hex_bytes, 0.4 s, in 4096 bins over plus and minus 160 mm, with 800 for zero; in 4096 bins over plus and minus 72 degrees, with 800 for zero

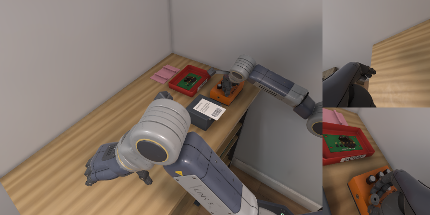R 245 626 696, 0 100 -1, 12 1 99, 21, tips 15 29 124, 24 65 126, 5 65 125, -10 43 55, -22 42 51. L -123 420 212, 0 100 0, 96 0 -27, 96, tips 15 12 123, 21 -106 124, 4 -106 125, -13 -107 122, -28 -104 102. Base. Camera 697, -6 71 70, 100 9 0

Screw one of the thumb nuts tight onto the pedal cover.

7FB7FC8038077F9306C0B8008008007FB80C8018008008008008008008008008008008017FF800800800000800800800800800800800800800800800800800800800800800800
